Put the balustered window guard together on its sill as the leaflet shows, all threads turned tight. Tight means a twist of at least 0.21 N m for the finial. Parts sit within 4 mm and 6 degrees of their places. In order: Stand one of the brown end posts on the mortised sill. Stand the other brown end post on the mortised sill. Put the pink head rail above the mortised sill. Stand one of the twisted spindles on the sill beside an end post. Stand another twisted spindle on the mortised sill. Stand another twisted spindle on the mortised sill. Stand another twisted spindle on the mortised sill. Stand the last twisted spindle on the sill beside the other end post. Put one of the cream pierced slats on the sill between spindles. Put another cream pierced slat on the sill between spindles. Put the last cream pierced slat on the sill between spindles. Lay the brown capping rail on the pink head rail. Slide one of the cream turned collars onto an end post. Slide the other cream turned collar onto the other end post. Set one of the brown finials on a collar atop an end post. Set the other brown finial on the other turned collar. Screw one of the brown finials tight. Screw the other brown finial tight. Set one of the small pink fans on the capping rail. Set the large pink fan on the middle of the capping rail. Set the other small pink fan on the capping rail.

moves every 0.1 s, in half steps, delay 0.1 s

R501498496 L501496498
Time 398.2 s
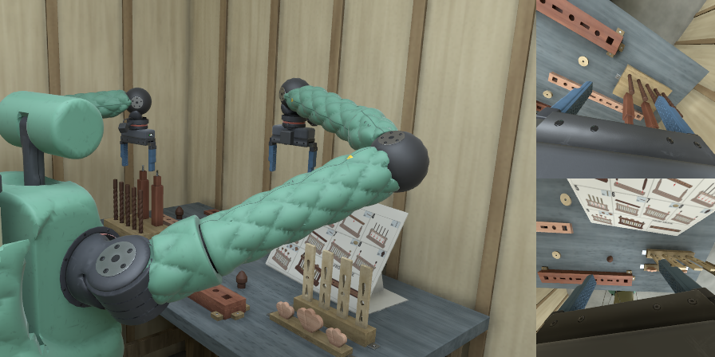C512 R522578622500600500585500447110e564544504 L400595693500600500415500553110e279559662

R501494498 L501494498
R501488498e500494513 L501488496e511492506
R499480497e501484511 L499480496e511482506
R499470496e501476511 L499470496e511472506
R499462496e501470511 L499462496e511464506
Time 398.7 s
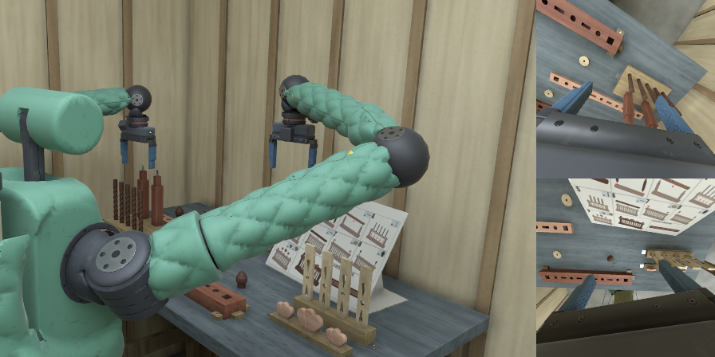C512 R522576622500600500585500447110e564542504 L400592693500600500415500553110e279557662

R501454496e500464513 L501452496e513460506
R501450496e498462512 L501448498e515458507
R501452498e498462512 L501450498e513460506
R499452497e500462515 L501452498e513460506
R499456496e500464513 L501456496e513460506
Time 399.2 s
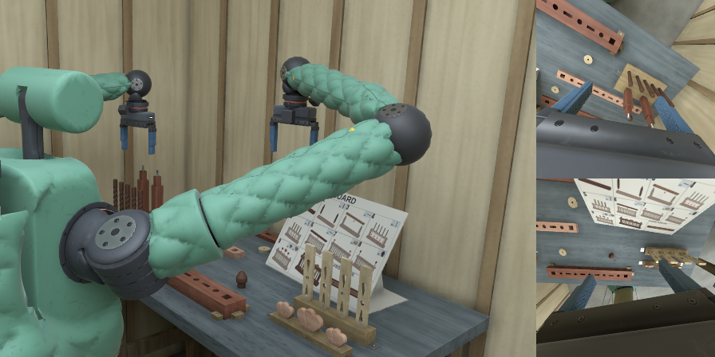C512 R522562622500600500585500447110e564529504 L400579693500600500415500553110e279544662

R501456496e500462513 L501454496e513458506
R501458496e500464513 L499456496e511460506
R501458496e500464513 L499456497e511460506
R499460497e500464513 L501458498e513460506
R499458497e500464513 L501458496e513462506
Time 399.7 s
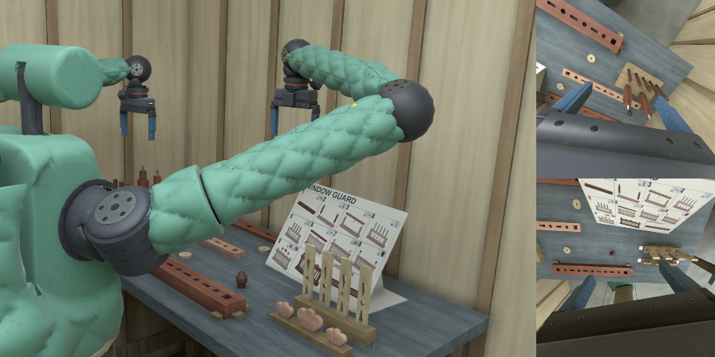C512 R522552622500600500585500447110e564520504 L400569693500600500415500553110e279535661

R501456498e500464513 L501456496e513460506
R501458496e500464513 L499458496e513460506
R499460496e500464513 L499458496e512460508
R499456496e500462513 L501454496e512458508
R501454496e500460513 L501452498e513458506
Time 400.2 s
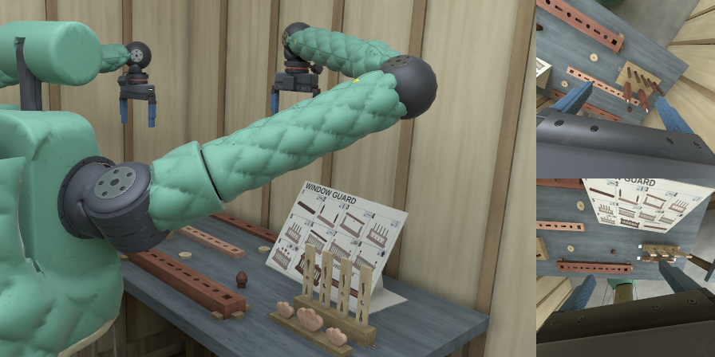C512 R522541622500600500585500447110e564509504 L400558693500600500415500553110e279524662

R501452496e498460512 L501452498e513456506
R499456496e500464513 L499456496e513460506
R499458496e500464515 L501456496e513460506
R501458496e500464515 L501456496e515460507
R501456498e500462515 L501456496e513460506
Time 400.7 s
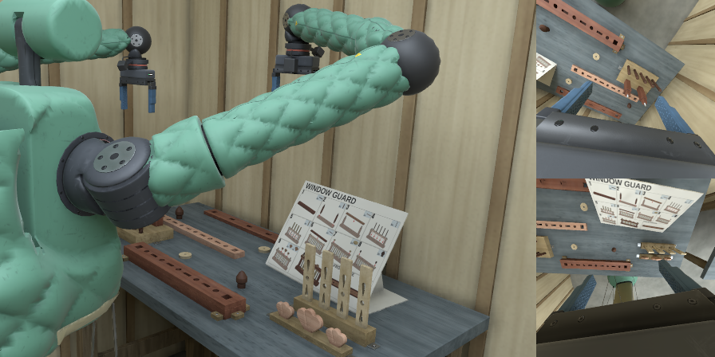C512 R522530622500600500585500447110e564498504 L400546693500600500415500553110e279513661

R501460498e500464515 L499458496e512462508
R499460496e500464513 L499458497e512460508
R499454496e500462513 L501454498e515456507
R501454496e500462515 L501454496e515458507
R501456496e500464515 L501456496e515460507
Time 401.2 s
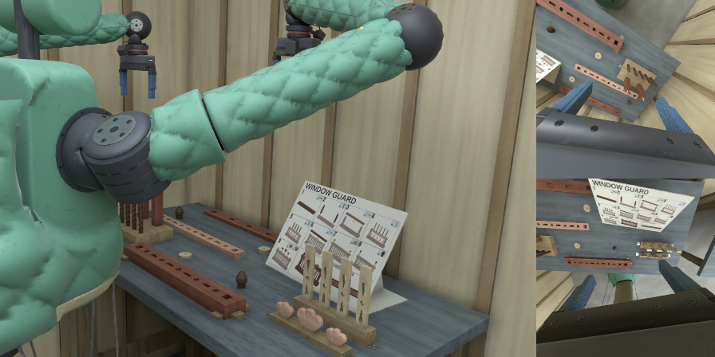C512 R522519622500600500585500447110e564486504 L400535693500600500415500553110e279502661

R501462496e500466513 L499462496e512462508
R499468496e502466513 L501466496e512462508
R499480496e502478513 L501478496e512472508
R501488496e500490515 L499486496
hold
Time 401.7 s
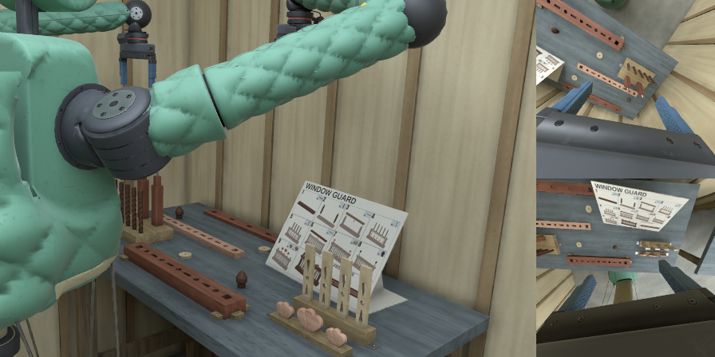C512 R522511622500600500585500447110e564476504 L400528693500600500415500553110e279492662

L501494498
hold
hold
hold
R499496496 B500501495
B502504482
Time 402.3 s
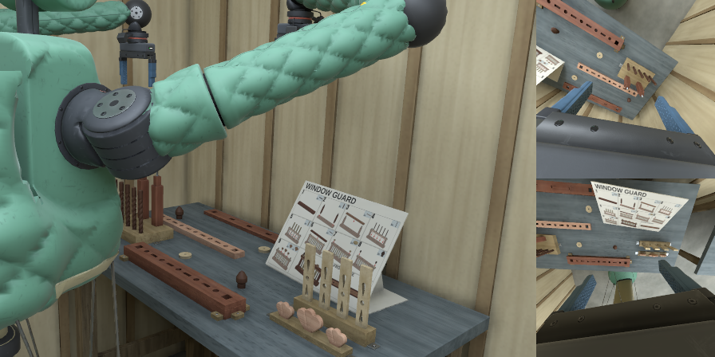C512 R522511622500600500585500447110e564476504 L400527693500600500415500553110e279492661

B504509465
B506513451
B507514442
L501498496 B507515438
B507514444
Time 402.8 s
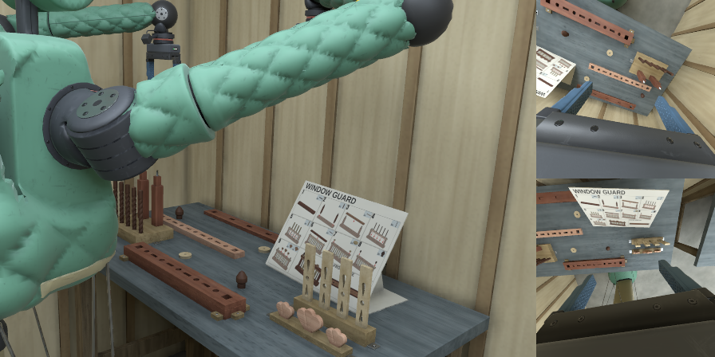C512 R535511606500600500576500435110e560476483 L425527694500600500424500565110e300491680

B506511454
B503507470
hold
hold
hold
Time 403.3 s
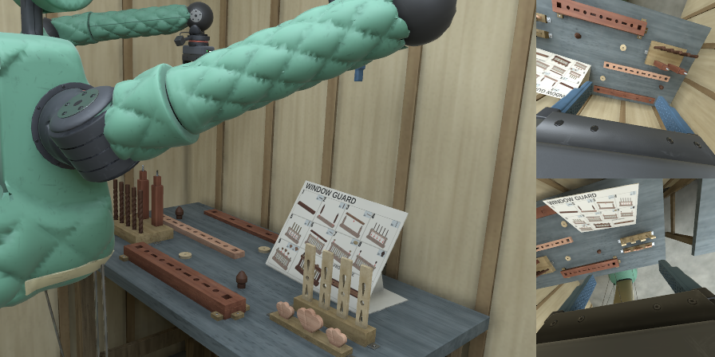C512 R545511588500600500566500425110e553476463 L448527690500600500433500575110e322492694

hold
hold
L497508501500506500500 B500500500
L489520507500512500500
R497496495 L479538514500522500500
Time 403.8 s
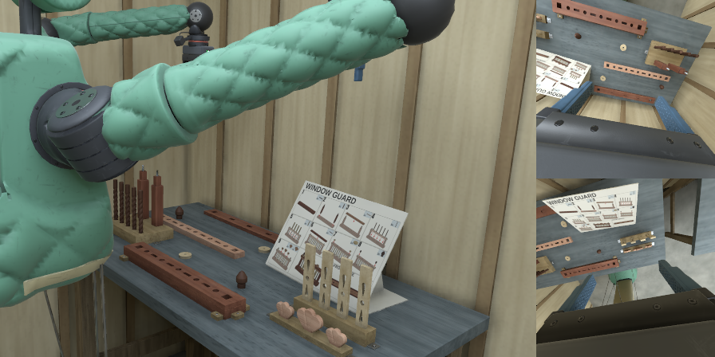C512 R546511588500600500566500425110e553476463 L448528690500600500435500576110e322492694

L470552522500530500500
L466562527500536500500
L466568529500538500500e478534503
L468566528500538500500
L468564528500538500460
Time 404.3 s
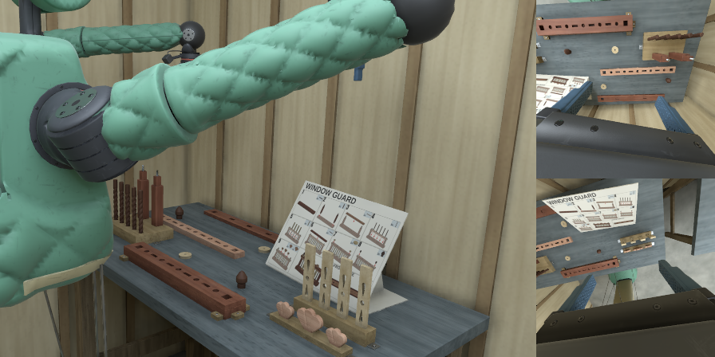C512 R545511588500600500566500425110e553476462 L441544697500600500459500591110e314502695

L468566528502538501460
L468566528503538499460
L466568527500538500465e479532500
L466566527500536500500e484526499
L467566529500538500500e485526500
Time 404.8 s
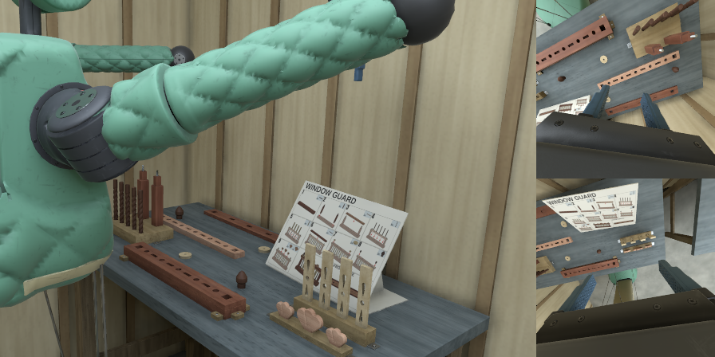C512 R545511588500600500566500425110e553476462 L432562706500600500494500600050e305512694

L466568529500538500500e488524498
L467566529500538500500
L468566528502538501500
L468564528503538499500
L466566529501538498500
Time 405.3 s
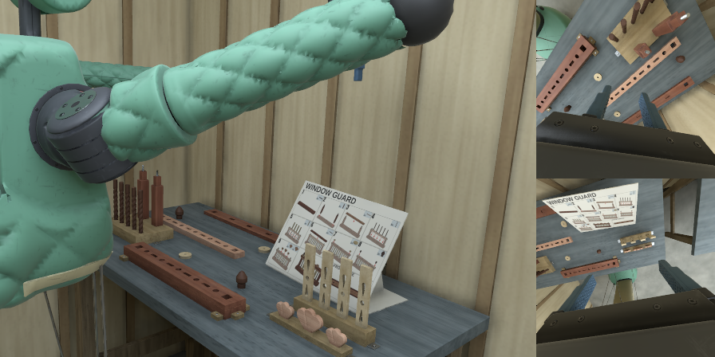C512 R545511588500600500566500425110e552476462 L423582715500600500529500596050e298519692

L466564529500538500500
L468566528500538500500e499516502
L470564528502536501500e503510503
L468568528502536501500
L472572522500530500500
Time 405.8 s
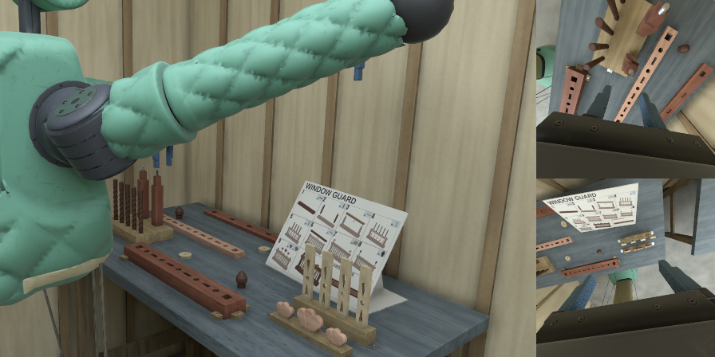C512 R545510588500600500566500425110e553475462 L414601723500600500561500579050e293525691

L478572516500524500500
L489552509503514499500
L496534501
L499514496500500500500
hold
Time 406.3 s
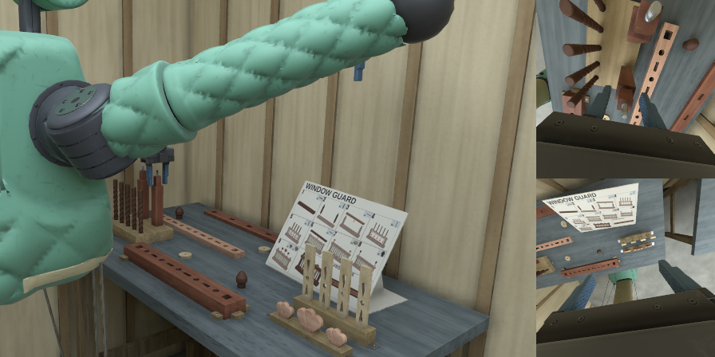C512 R545511588500600500566500425110e553476462 L410618728500600500575500566050e292529690

hold
hold
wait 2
L499494496
L499492496
hold
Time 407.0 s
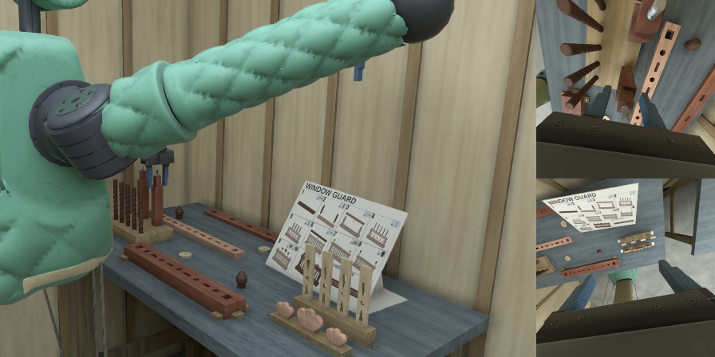C512 R545511588500600500566500425110e553476462 L410618727500600500575500567050e292529690

hold
hold
L499506496
L499516496
L499520497
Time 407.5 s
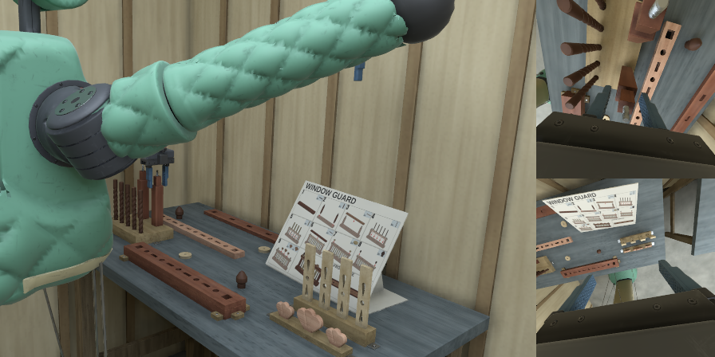C512 R545511588500600500566500425110e553476462 L410619727500600500575500567050e292529690

L501518498e522498509
L501510498e518494508
hold
hold
hold
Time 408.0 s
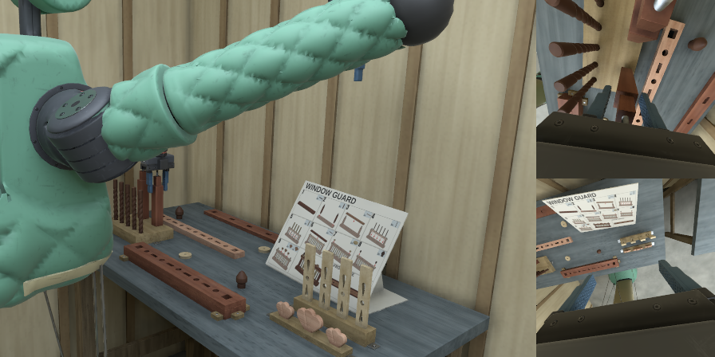C512 R545511588500600500566500425110e553476462 L410623727500600500575500567050e294529691

L499496497500500500460
L499496497500500500460
L499496497502500501460
L499496496502500501460
L499496496500500500490
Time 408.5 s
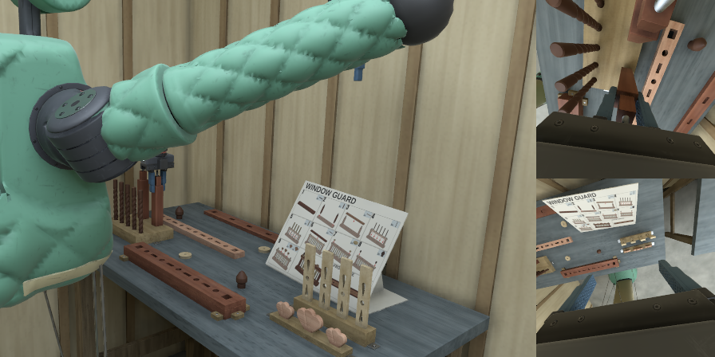C512 R545511588500600500566500425110e553476462 L410623727500600500575500567031e294529691

L499496497500500500490
L501490498500500500490
L501476498
L503454490
L509430480
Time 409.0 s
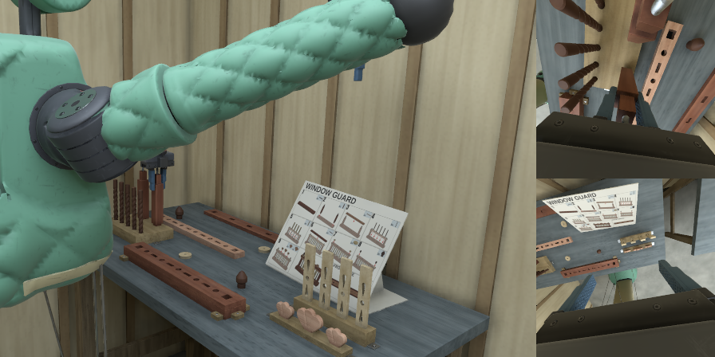C512 R545511588500600500566500425110e553476462 L410620727500600500575500567031e293529691

L520432456
L537456424e524486512
L548482402e543484518
L552496397500500500500
L552498397
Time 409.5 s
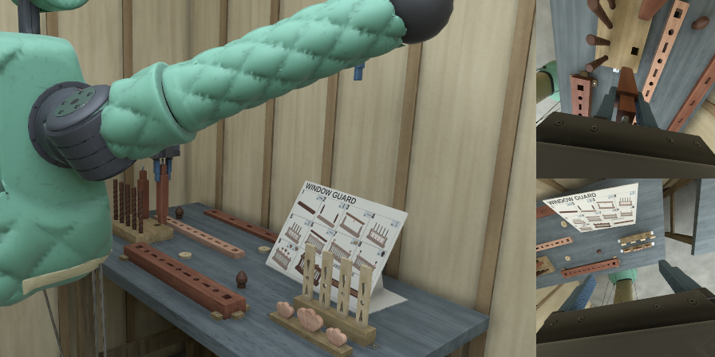C512 R545511588500600500566500425110e553476462 L418609710500600501575500567031e295526691

L550494396
L549496394e570486525
L551496394e572484525
L551496394e583486524
L551498394e587494524
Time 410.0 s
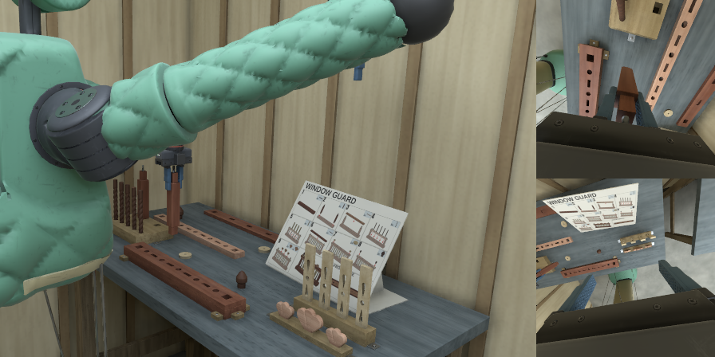C512 R545511588500600500566500425110e553476463 L432609682500600501575499567031e308523696

L551494399e594490522
L552496397e601488520
L551498394e606490517
L551498394e613494513
L551496394e619494509
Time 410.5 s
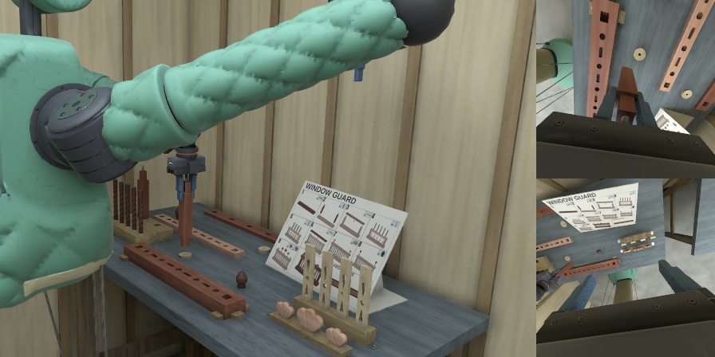C512 R545511588500600500566500425110e553476463 L446609655500600500575500567031e331520701

L550496396e618496504
L549494398e618498500
L549494398e619498496
L548496398e626500486
L548498398e623502483
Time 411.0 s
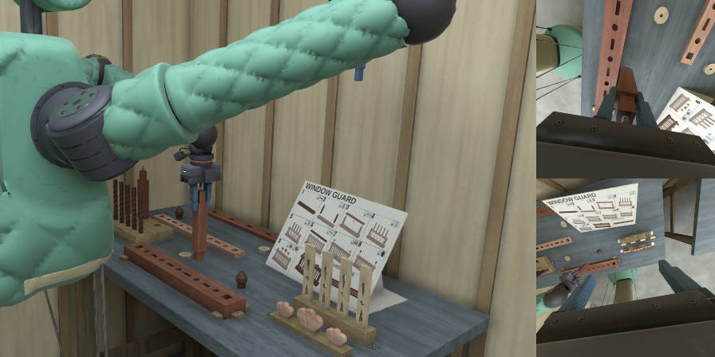C512 R546511588500600500566500425110e553476462 L460609627500600500575500567031e362518702

L549496398e626502475
L549494398e623504470
L550496396e623510464
L549496398e618510458
L546496401e611510454
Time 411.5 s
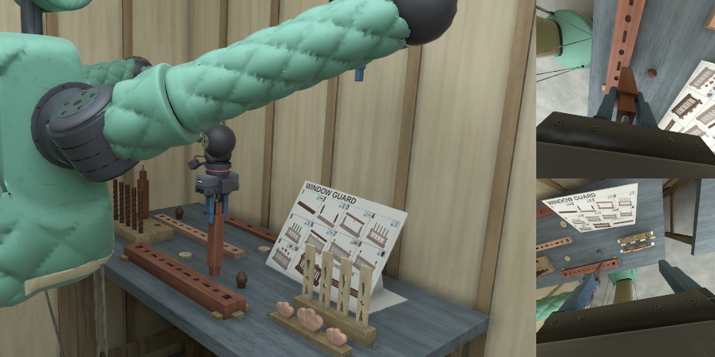C512 R546511587500600500566500425110e553476462 L474609599500600500575500567031e396518695

L541496410e599510452
L530504432
L514514463
L502516488
L498508499
